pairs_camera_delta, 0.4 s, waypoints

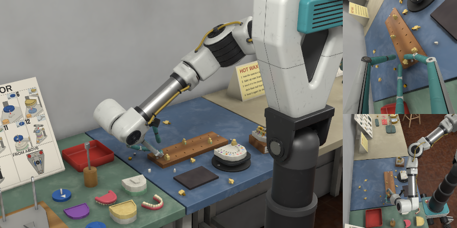R -49 104 1752, 39 34 86, -34 92 -21, 28, tips 0 -20 199, 18 10 199, -18 10 200. Base. Camera 869, -1 -91 -42

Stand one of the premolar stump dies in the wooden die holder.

position x=-2 y=+16 z=+2 rotation rx=-0.1 ry=-3.4 rz=-1.6 thumb thumb_x=+0 thumb_y=+0 thumb_z=+0 index index_x=+0 index_y=+0 index_z=+0 middle middle_x=+0 middle_y=+0 middle_z=+0 | base forward=+0 left=+0 turn_left=+0.0
